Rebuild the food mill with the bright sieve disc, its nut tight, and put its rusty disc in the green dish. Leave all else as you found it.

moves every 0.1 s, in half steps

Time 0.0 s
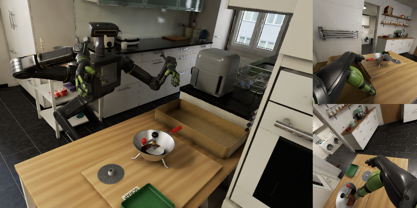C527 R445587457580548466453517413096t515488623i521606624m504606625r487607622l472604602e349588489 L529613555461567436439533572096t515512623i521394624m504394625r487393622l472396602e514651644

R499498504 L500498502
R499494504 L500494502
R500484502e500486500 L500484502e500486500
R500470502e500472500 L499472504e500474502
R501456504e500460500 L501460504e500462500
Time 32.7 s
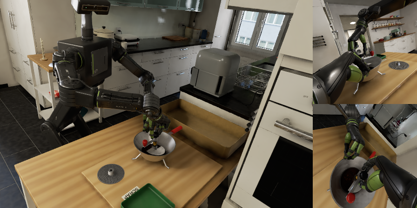C527 R515635446499600498559502580037t515521624i524573625m506574626r490541559l478541553e429582424 L504646468485570430457559568000t514458623i524451624m505447624r490457556l478458551e495624594

R499498506500588498500r500500503l501498505
R499496504500578498500m500499500r500500502l500500503e463470484
R499498504500572498500r500500502l500500503
R501496504500572498500
R499500504500572500500r500500502l501499502e503472503
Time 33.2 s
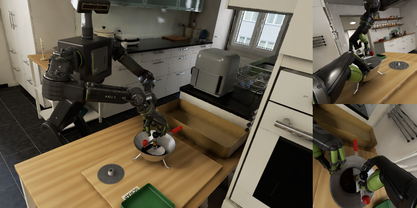C527 R515635446500600499598500520038t515520624i524573625m506573625r490540564l478539558e420575420 L504646468485570430457559568000t514458623i524451624m505447624r490457556l478458551e495624594

R500498502498570500500r500500502
R500496502498576500500r500500502
R501494502498586500500
R501498502498594500500
R501498502498602500500e572494533
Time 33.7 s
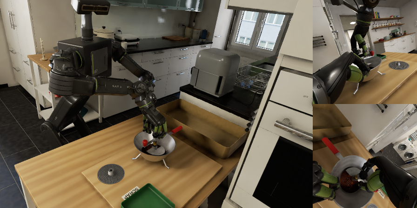C527 R515635446499600500586500449038t515520624i524573625m506573625r490540566l479539559e427572423 L504646468485570430457559568000t514458623i524451624m505447624r490457556l478458551e495625594

R501496502499608498500
R501496502496610499500
R499500504498610501500e586508559
R499498504498610500500
R497500503498612500500e572504566
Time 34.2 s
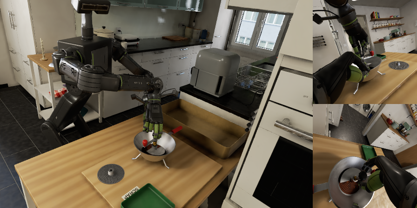C527 R516634446501600499503499400038t515520624i524573625m506573625r490540566l479539559e448573436 L504646468485570430457559568000t514458623i524450624m505447624r490457556l478458551e495624594

R497500503500610502500e568486573
R500496502500604500500e563472576
R501494502498584500500e546486563
R501494502498560500500
R497498503500530500500
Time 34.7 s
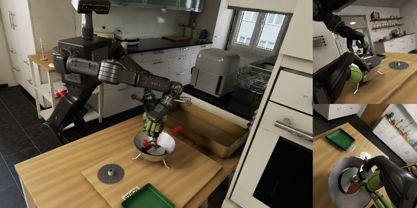C527 R516634447500600499428499431038t515520624i524573625m506573625r490540566l479539559e462570453 L504646468485570430457559568000t514458623i524450624m505447624r490457556l478458551e495624594

hold
R498498500
hold
Rt500507501i500494501m500492500
R500498502t500511501i500489501m500488500
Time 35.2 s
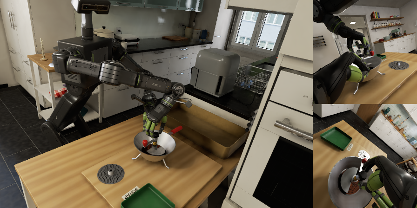C527 R516634447500600500425500434036t515521624i524572625m506572626r490540566l479539559e462571453 L504646468485570430457559568000t514458623i524450624m505447624r490457556l478458551e495624594

R500498502500494500500t500512500i500489500m500488500
R500498502500476500500t500506499i500496499m500500499
R500500502500452500500t501507498i499496499m500496498
R498500501500422500500t501515495i498493498m499492496r500500498l500501498e468468463 Lt506471484i498507497m499520486
R496498501502400500500t502522493i498488497m499487495r500500497l501500497
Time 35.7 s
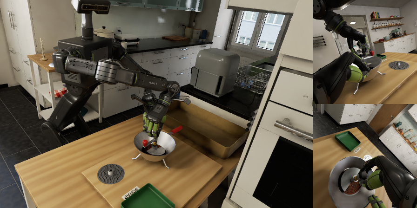C527 R516635447500600499452499412024t515527625i524566626m506567626r490540565l479539559e458567448 L504646468485570430457559568000t514458623i524451624m505447624r490457556l478458551e495624594

R496498501502392500500i498488496
R496498501502392500500t501522493r500500497l501500497e438476443
R496498501502392500500t500522493r500500497
R496498501501392502500l500500498e424490444
R496500501501392502500r500500497l500500498
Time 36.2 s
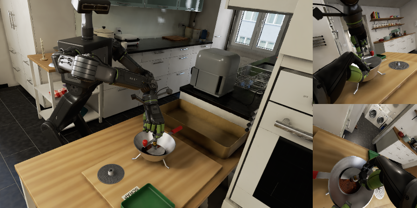C527 R516634446500600500549500413022t516528625i524565625m506565625r490540561l479539555e440561432 L504646468485570430457559568000t515458623i524451624m506447624r490457556l478458551e495624594

R495500503502394500500e423504454
R496500501502402500500t499522493r500501497l500501498
R496500501502408500500
R496500501502420500500
R496502501502430500500t499521493r499501499l500501499
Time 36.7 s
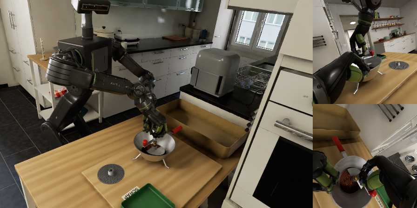C527 R515634446500600499599500483022t515529624i524566625m506566625r491541558l479540552e424563423 L504646468485570430457559568000t515458623i524451624m506447624r490457556l478458551e495624594

R498502501501434502500
R498500501501438502500
R498500501503436503500m500487496r500501499l500501499e500548494
R498500500503436503500e503566495
R498500500502432500500e516568500
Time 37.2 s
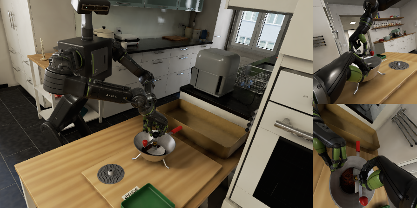C527 R515634446500600499591501542022t514528624i524565625m506566626r490542556l478542551e422572421 L504646468485570430457559568000t515458623i524451624m506447624r490457556l478458551e495624594

R500500502502422500500e536568513 Le499496496
R500500502501412502500
R500500500501404502500
R500498500500396502500
R500498500500404500500
